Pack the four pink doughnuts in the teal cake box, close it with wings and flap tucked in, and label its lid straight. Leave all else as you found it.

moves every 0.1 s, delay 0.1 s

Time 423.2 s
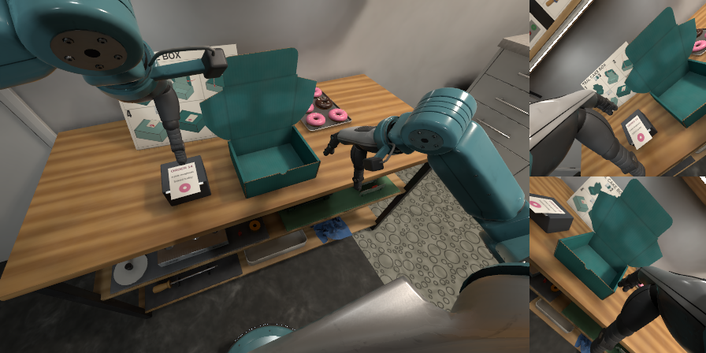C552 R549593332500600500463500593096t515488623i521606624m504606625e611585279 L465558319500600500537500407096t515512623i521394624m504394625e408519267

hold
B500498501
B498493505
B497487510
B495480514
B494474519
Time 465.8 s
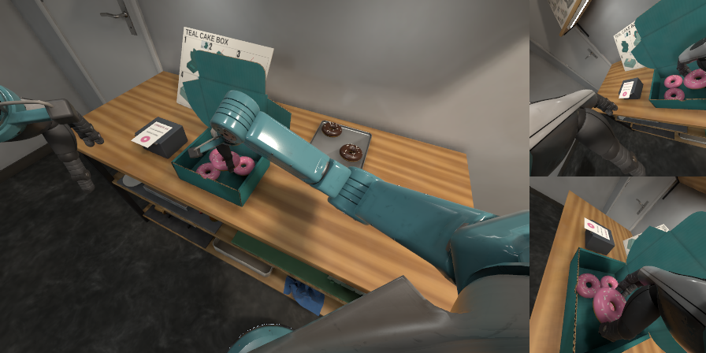C552 R477603348501600500461500592058t515511624i521585626m504583625e550587307 L428566311500600500537500407096t515512623i521394624m504394625e382528241

hold
R500508500
R500517500
R500525500
R500529500e508509494
R500531500
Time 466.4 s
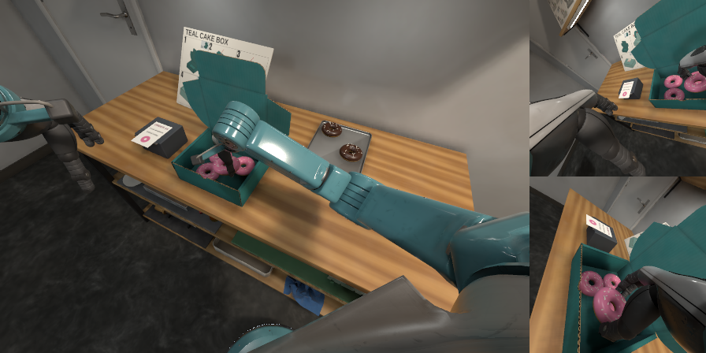C552 R477610348500600500461500592058t515511624i521585626m504583625e551589305 L428566311500600500537500407096t515512623i521394624m504394625e382528241

R500530501
R500526500
R500521499
R500517500
R500514500
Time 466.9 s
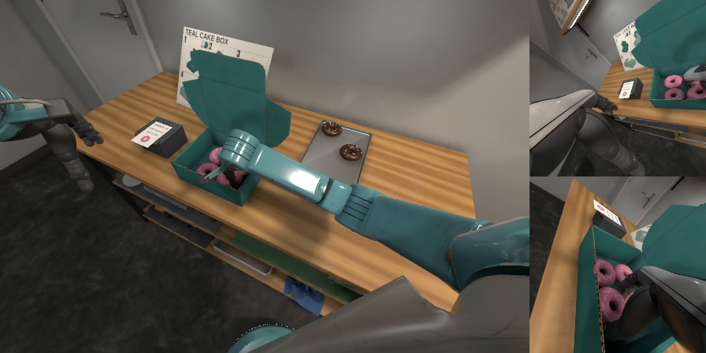C552 R477624348500600500461500592058t515511624i521585626m504583625e553593301 L428565311500600500537500407096t515512623i521394624m504394625e382528241

R500508500
R500502500
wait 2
Rt500504500i500497500m500498500
R500499500t500499500i500500501m500499500
Ri500501500m500501500
Rt500499500i500502500m500502500
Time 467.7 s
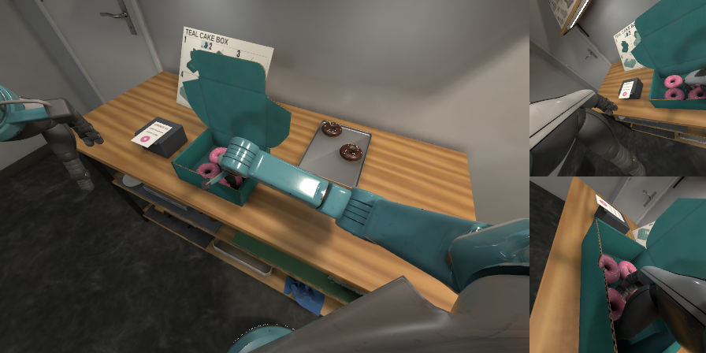C552 R477628348500600500461500592059t515510624i521585626m504583625e554594300 L428565311500600500537500407096t515512623i521394624m504394625e382528241

Rt500498500i500502500m500503500
Rt500497500i500503500m500503500
Rt500491500i500508500m500508500
R500498500t500487500i500513500m500513500
R500492500t500487500i500510500m500513500
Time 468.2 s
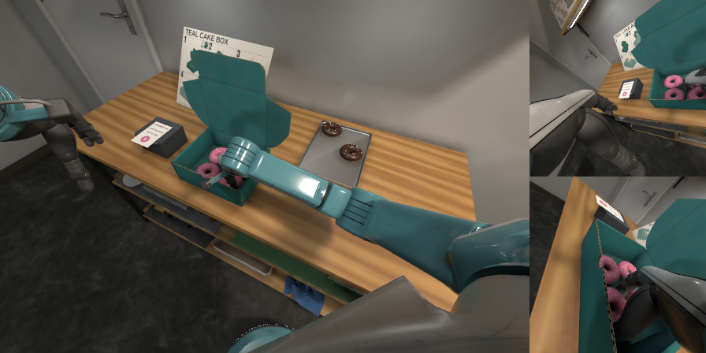C552 R477628348500600500461500592069t515505624i521590626m504588625e554594300 L428565311500600500537500407096t515512623i521394624m504394625e382528241

R500483500i500505499
R500473500
R500465499
R499459498i500501500
R497458494e491485513
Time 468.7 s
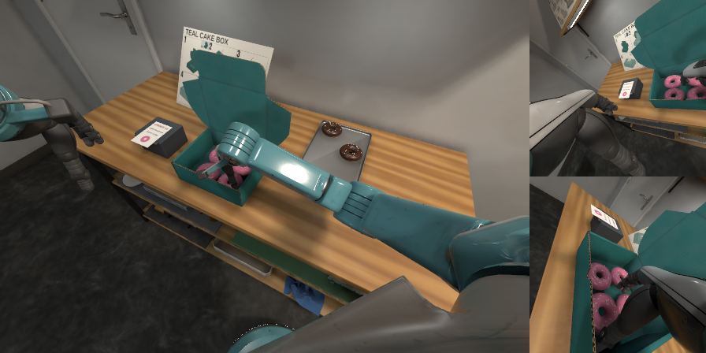C552 R477616348500600500461500592094t515492624i521601625m504601625e552591303 L428565311500600500537500407096t515512623i521394624m504394625e382528241

R490466482e490484513
R484476470e490483512
R482484464e489483511
R483489465e488484510
R486494473e490486508
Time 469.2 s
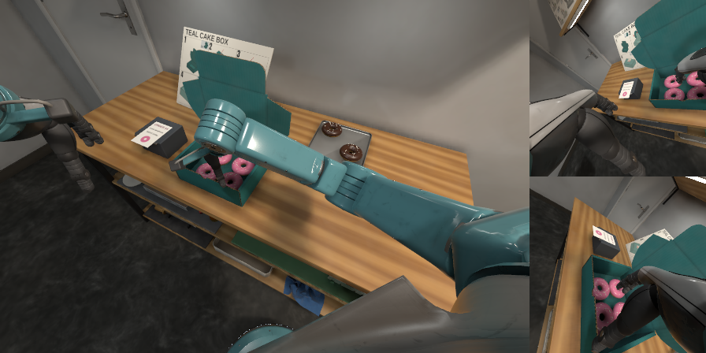C552 R471600337500600500461500592094t515492624i521601626m504601625e547583310 L428566311500600500537500407096t515512623i521394624m504394625e382528241

R490496482e493488506
R495498491e497493504
hold
R500500500
hold
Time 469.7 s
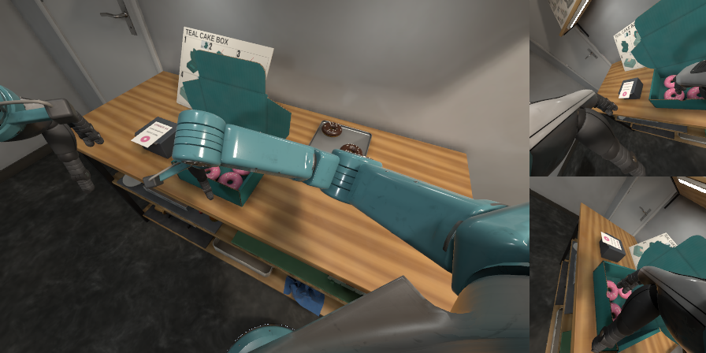C552 R467598328500600500461500592094t515492624i521601626m504601625e544578312 L428566311500600500537500407096t515512623i521394624m504394625e382528241

hold
B501505495
B504513485
B507521475
B510530466
B512537457
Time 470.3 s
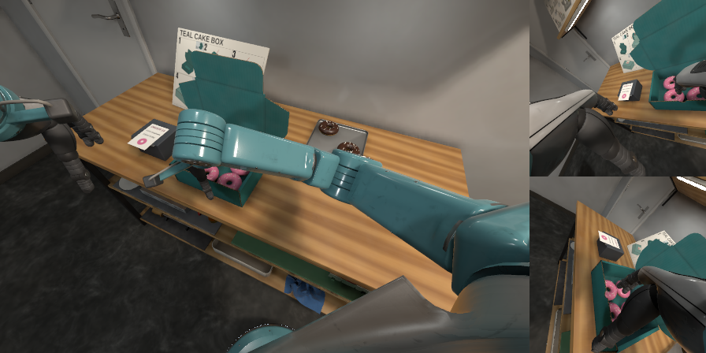C552 R466598328500600500461500592094t515492624i521601626m504601625e544578312 L428565311500600500537500407096t515512623i521394624m504394625e381528241

B515544449
B518550442
B520554436
B521558431
B522561428
